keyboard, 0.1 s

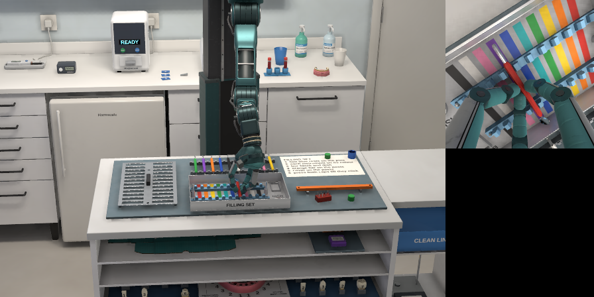R 64 1100 2126, -25 97 -2, -54 -12 83, 6, tips 0 -8 151, 14 8 154, -8 5 152. Base. Camera 1139, 0 41 91, 100 0 0

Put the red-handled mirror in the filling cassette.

> r1 l3 x6
